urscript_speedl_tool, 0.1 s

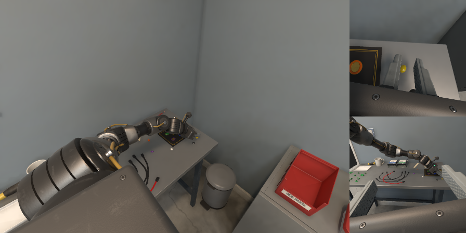R 407 296 96, -77 7 63, 62 -15 77, 110. L 132 660 687, 67 62 41, 52 0 -86, 22. Camera 709, 0 61 79, 100 0 0

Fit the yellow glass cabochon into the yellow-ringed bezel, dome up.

speedl(in_tool([0.000, 0.000, 0.000, 0.00, 0.00, 0.00]), a=5) # right
rq_move(0) # right
speedl(in_tool([-0.026, 0.000, 0.031, -0.02, 0.01, -0.01]), a=5) # left
rq_move(203) # left
